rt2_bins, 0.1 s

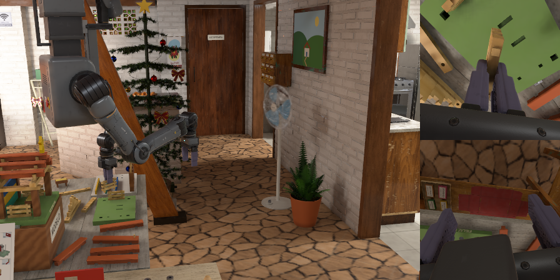R 534 -5 1079, 0 0 -100, 0 -100 0, 94. L 187 233 966, -1 0 -100, 38 -92 0, 11. Base. Camera -289 -1816 1692, 44 86 -25, 89 -46 -1

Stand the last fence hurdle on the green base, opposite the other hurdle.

0 128 128 128 128 128 128 0 126 118 123 128 128 114 255 128 128 128
